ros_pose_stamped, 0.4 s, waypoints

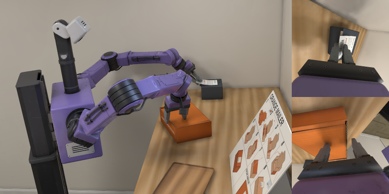R 455 -114 88, -3 42 -91, -100 -8 -1, 69. L 705 282 90, 68 -5 -73, 69 -27 67, 16. Base. Camera 84 -1480 742, 17 92 -36, 97 -22 -10
right_pose: {position: {x: 0.4553, y: -0.1139, z: 0.0875}, orientation: {x: -0.719, y: 0.661, z: 0.156, w: 0.148}}
right_gripper: {position: 0.0693}
left_pose: {position: {x: 0.7052, y: 0.2816, z: 0.0897}, orientation: {x: 0.747, y: 0.553, z: 0.279, w: 0.241}}
left_gripper: {position: 0.0159}
base: {forward: 0.0000, left: 0.0000, turn_left: 0.000}

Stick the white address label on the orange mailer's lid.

right_pose: {position: {x: 0.4572, y: -0.1149, z: 0.0857}, orientation: {x: -0.718, y: 0.662, z: 0.158, w: 0.146}}
right_gripper: {position: 0.0698}
left_pose: {position: {x: 0.7018, y: 0.2831, z: 0.1003}, orientation: {x: 0.747, y: 0.552, z: 0.280, w: 0.242}}
left_gripper: {position: 0.0000}
base: {forward: 0.0002, left: 0.0000, turn_left: -0.001}
